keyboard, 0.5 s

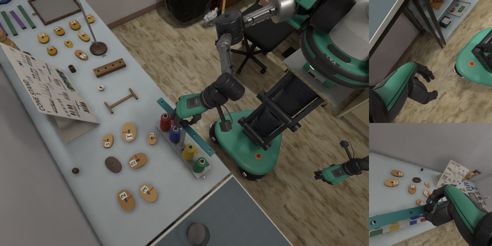R 52 642 288, 1 100 0, -100 1 -5, 22, tips 15 29 124, 24 66 126, 5 64 125, -10 43 56, -22 42 51. L 763 982 193, 30 94 15, 86 -33 38, 30, tips 15 -24 124, 24 -69 125, 7 -69 126, -10 -40 66, -22 -39 59. Base. Camera 1698, 7 91 41, 100 -7 0

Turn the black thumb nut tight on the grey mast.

R> f1 s1 q51 z11 thumb 0 -5 0 index 0 3 0 middle 1 5 0 ring 0 -2 5 little -1 0 4
